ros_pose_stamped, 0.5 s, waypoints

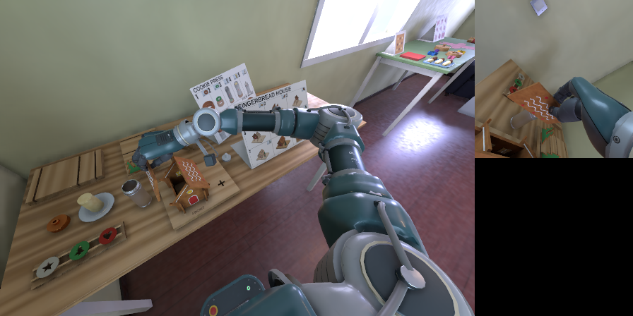R 491 65 235, 27 48 -83, -10 87 48, 1, tips 12 42 124, 18 58 126, 3 60 128, -10 40 66, -21 39 59. Base. Head -26 49. Camera 124 -38 599, 59 -29 -75, -44 -90 0
pose: {position: {x: 0.4911, y: 0.0648, z: 0.2350}, orientation: {x: -0.017, y: 0.957, z: 0.251, w: 0.145}}
gripper: {position: 0.0012}
thumb: {thumb_x: 0.0123, thumb_y: 0.0425, thumb_z: 0.1239}
index: {index_x: 0.0184, index_y: 0.0577, index_z: 0.1257}
middle: {middle_x: 0.0034, middle_y: 0.0597, middle_z: 0.1282}
ring: {ring_x: -0.0100, ring_y: 0.0404, ring_z: 0.0660}
little: {little_x: -0.0210, little_y: 0.0386, little_z: 0.0593}
base: {forward: 0.0000, left: 0.0000, turn_left: 0.000}
head: {pan: -0.458, tilt: 0.850}

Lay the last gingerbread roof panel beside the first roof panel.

pose: {position: {x: 0.4885, y: 0.0456, z: 0.1845}, orientation: {x: -0.013, y: 0.953, z: 0.254, w: 0.164}}
gripper: {position: 0.0000}
thumb: {thumb_x: 0.0140, thumb_y: 0.0571, thumb_z: 0.1181}
index: {index_x: 0.0189, index_y: 0.0474, index_z: 0.1222}
middle: {middle_x: 0.0038, middle_y: 0.0542, middle_z: 0.1260}
ring: {ring_x: -0.0101, ring_y: 0.0405, ring_z: 0.0658}
little: {little_x: -0.0207, little_y: 0.0386, little_z: 0.0593}
base: {forward: 0.0000, left: -0.0001, turn_left: 0.000}
